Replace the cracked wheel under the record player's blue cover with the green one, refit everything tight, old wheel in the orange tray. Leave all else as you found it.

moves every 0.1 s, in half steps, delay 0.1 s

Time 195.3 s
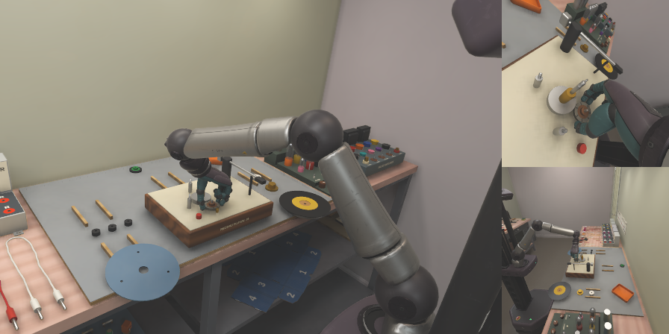C524 R488637485500600500575500566044t515517624i524576626m506576625r490540566l479539559e539556418

Rt500501500i500499500m500499500
Rt500506499i500497499m500498499
Rt501512498i500495499m500496499r500500497l500500498
R503496497t501514497i499494498m500494498l501500497
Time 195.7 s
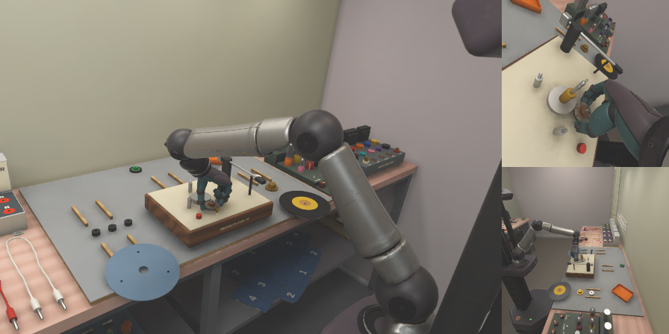C524 R488636485500600500575500566040t515519624i524574625m506574625r490540566l479539559e539556418

R503488497i499494499r500500497
R504480499t501513498i499492499m500492498r500500497l501501497
R503474500
R503472500r500500497l500500498
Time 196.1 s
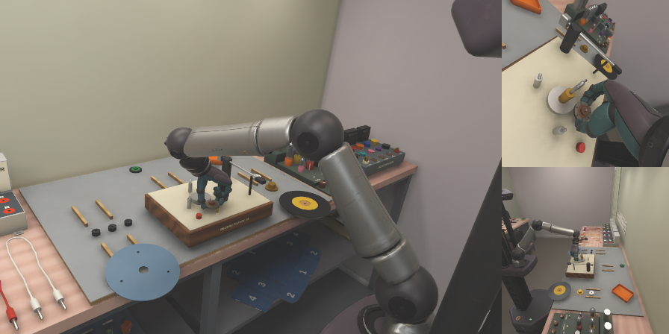C524 R488635485500600500575500566038t516521624i524573625m506574625r491540562l479539556e539555418

R503472500500498500500r499500497l500500498
R503470500500494500500
R503464500500480500500
R503460500501466502500t500514497i499494499m500494499r500501498l500501499
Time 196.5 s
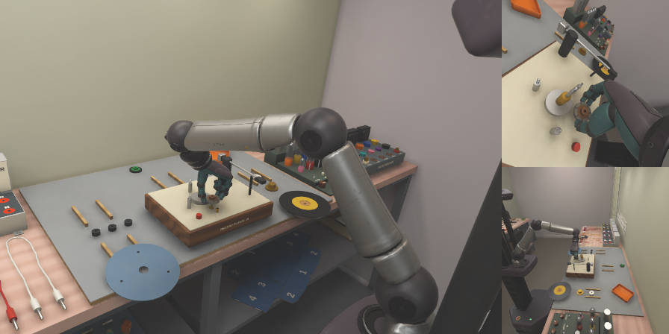C524 R488631485501600500574500567038t516520624i524572625m506573625r490540559l479540553e541554418

R504468499501470502500
hold
R502496499500494500500t501512498r500501499l500501499
hold
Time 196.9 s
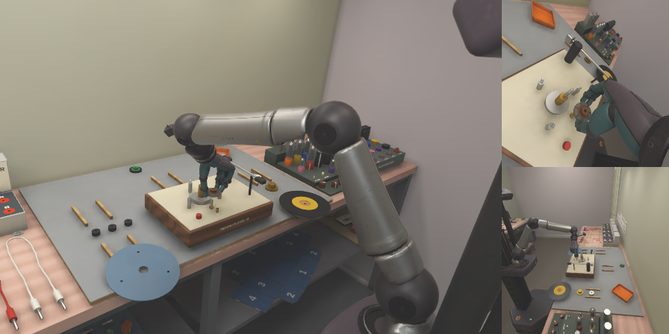C524 R488625485500600501563500578038t515520624i524572625m507574625r490541557l479541552e545550416

Rt501511498i499494499r500502499l500501499
Rm500494498
R503488500t501511498i499495499e496492495
R503472500e496476495
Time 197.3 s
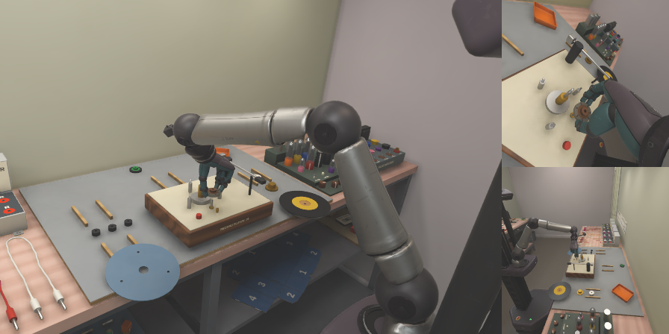C524 R488625485500600500562500578038t515520624i524572625m507573625r490543556l478542551e545550416

R503452500t501512498i499494499e497460497
R503438500t501513498e500450500
R503436500e501448502
R503442500e500448500
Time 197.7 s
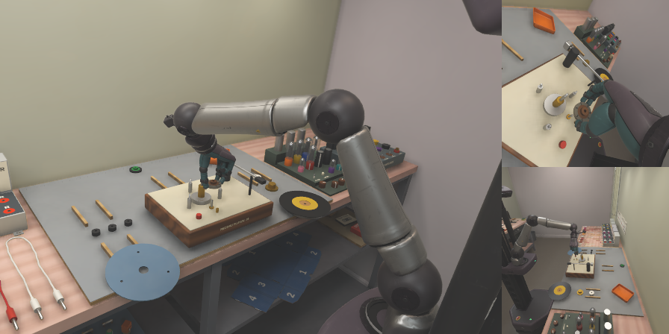C524 R488617485500600501562500578038t515520624i523572625m507573625r490543556l478542551e545545415

R504448499e498448501
R504452499e498448501
R504460499e496450501
R503474500
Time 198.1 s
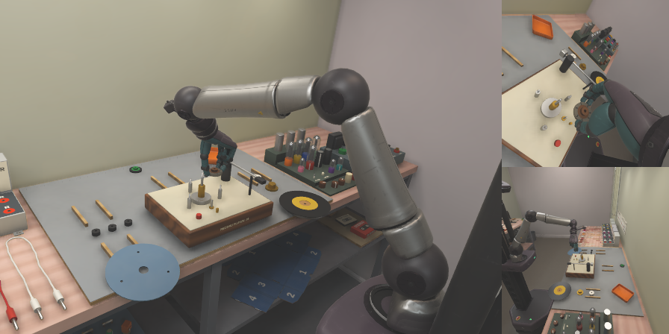C524 R488608484500600501562500578038t515520624i523572625m507573625r490543556l478542551e546535415

hold
R503498500
hold
hold
Rt501512498 B501500500
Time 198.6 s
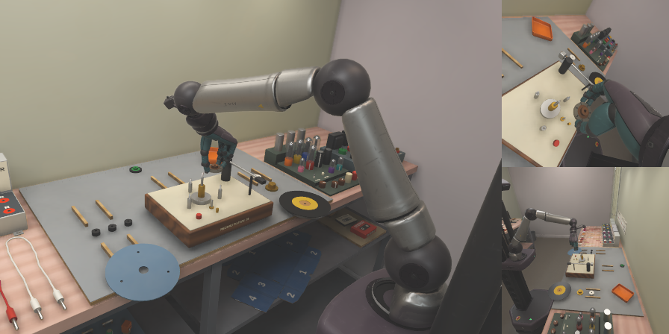C524 R488607485500600500562500578038t515520624i523572625m507573625r490543556l478542551e545531415

B507501500
B519503500
B533505500
B546507500
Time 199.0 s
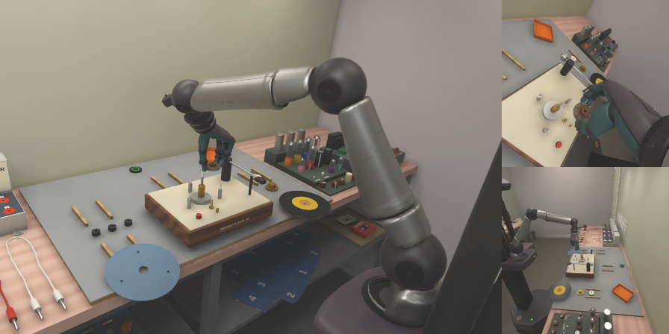C524 R485606487500600501562500578038t515520624i523572625m507573625r490543556l478542551e543531417

B555508500
B560509500
B561509500
B559509500
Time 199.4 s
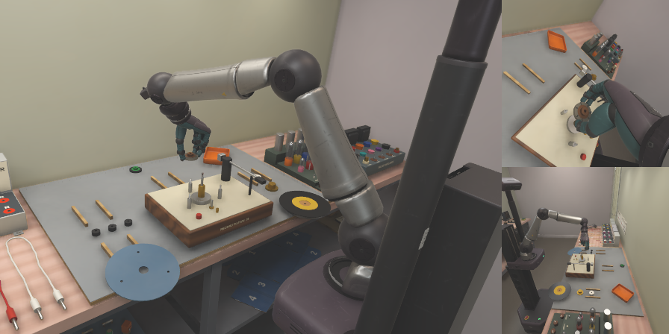C524 R466607503500600500562500578038t515520624i523572625m507573625r490543556l478542551e526531431

B553508500
B545507500
B534505501
B521503501
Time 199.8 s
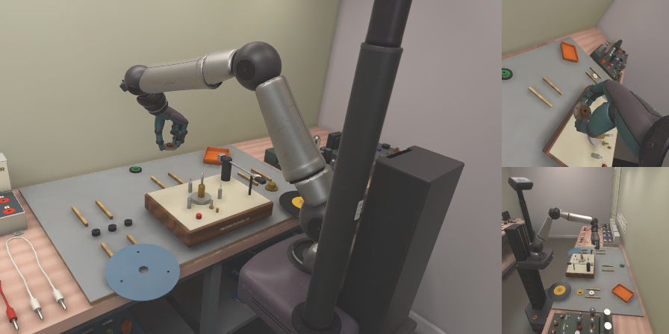C524 R450607517500600500562500578038t515520624i523572625m507573625r490543556l478542551e509531446

hold
hold
hold
hold
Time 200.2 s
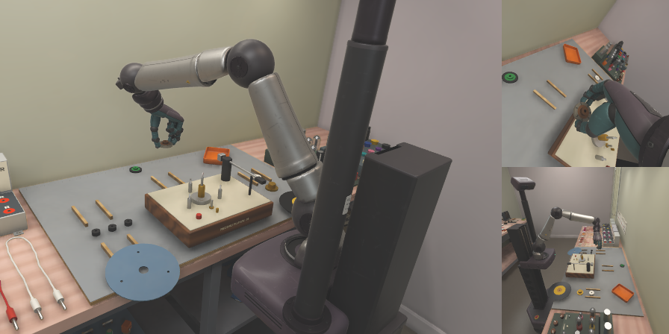C524 R448606518500600501562500578038t515520624i523572625m507573625r490543556l478542551e505531449

hold
hold
hold
hold
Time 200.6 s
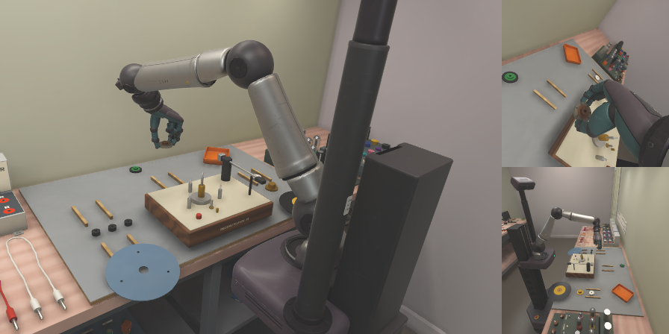C524 R447607519500600500562500578038t515520624i523572625m507573625r490543556l478542551e505531449

R513500525500492500500
R526502556500484500500
R541502596500472500500
R552502621500466500500
R559504639500460500500
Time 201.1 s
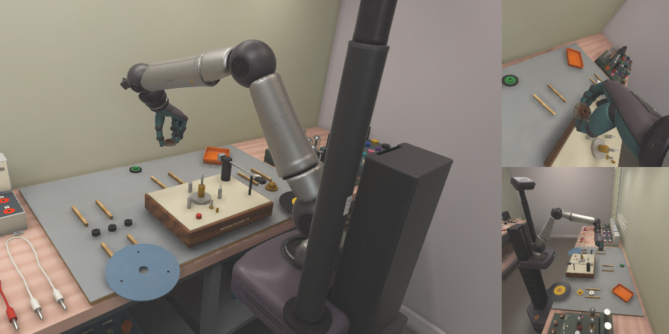C524 R450607526500600500556500583038t515520624i523572625m507573625r490543556l478542551e507531452

R562504646500456500500e533508558
R565504649501456502500e535514564
R565504649501456502500
R563506651501456502500e553532591
